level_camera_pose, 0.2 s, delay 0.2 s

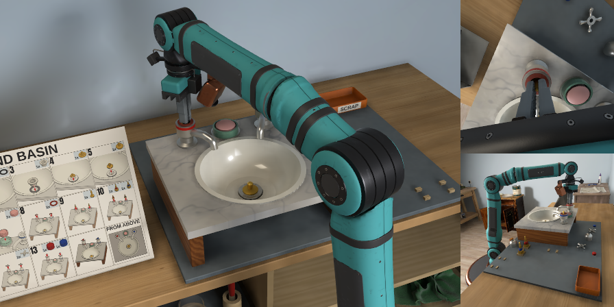R -131 719 1168, 1 100 0, 41 0 91, 6. Camera 924, -2 58 81, 100 3 0
R467680542501600500541500591006

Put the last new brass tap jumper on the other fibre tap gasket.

R467680542500600500541500591025
